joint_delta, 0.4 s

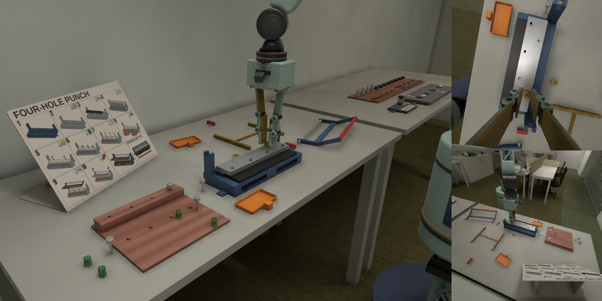R joints 58 31 120 0 28 -63, 368 -541 89, 0 0 -100, 8 -100 0, 23. Torso joints 37. Base. Camera 1210 102 486, -66 -65 -39, -70 71 0

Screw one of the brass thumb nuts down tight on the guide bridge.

R500500500500500509515 B500500500
